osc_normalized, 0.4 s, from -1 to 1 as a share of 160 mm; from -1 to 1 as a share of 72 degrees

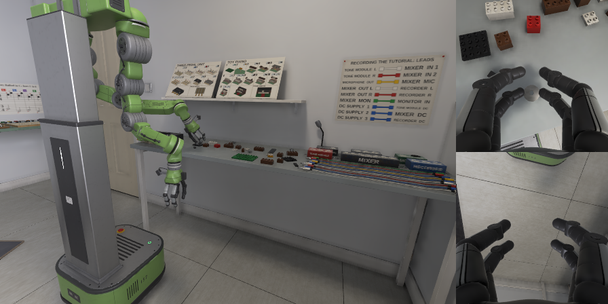R 36 -435 660, 0 0 -100, 98 22 0, 60, tips 18 -38 147, 18 38 147, -18 38 147, -18 -38 147. L 463 -289 848, 55 -18 -82, -31 -95 0, 19, tips 18 17 147, 18 -17 147, -18 -19 147, -18 19 147. Base. Camera -655 -1023 1107, 88 42 -24, 44 -90 2

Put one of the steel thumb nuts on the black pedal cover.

[0.000, 0.000, 0.000, 0.000, 0.000, 0.000, 0.05, 0.000, 0.000, 0.000, 0.000, 0.000, 0.000, 0.000, 0.000, 0.000, 0.000, 0.000, 0.000, 0.071, 0.247, 0.157, 0.001, 0.001, 0.038, 0.69, 0.000, 0.000, 0.000, 0.000, 0.000, 0.000, 0.000, 0.007, -0.002, 0.000, -0.011, -0.006, 0.000, 0.000, 0.000]
